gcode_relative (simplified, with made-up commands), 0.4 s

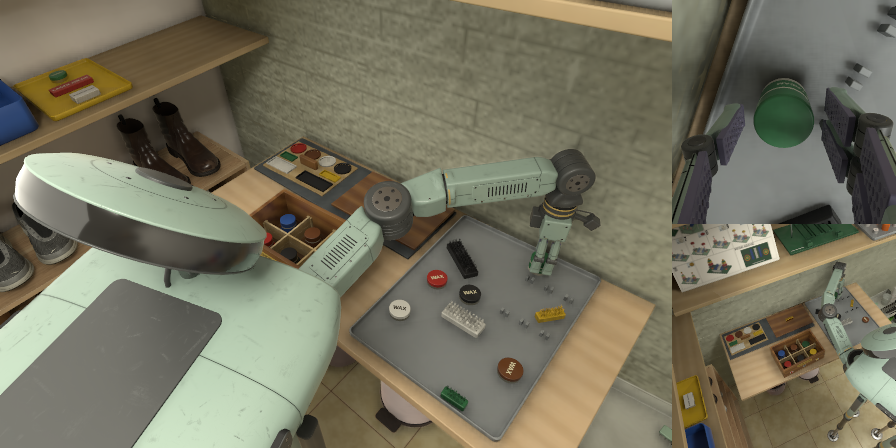R 726 -433 50, 0 1 -100, -99 -11 0, 60. Base. Camera -90 -350 864, 64 35 -69, 41 -91 -8

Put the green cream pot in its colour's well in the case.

G91 G1 X0.3 Y0.3 Z-8.2
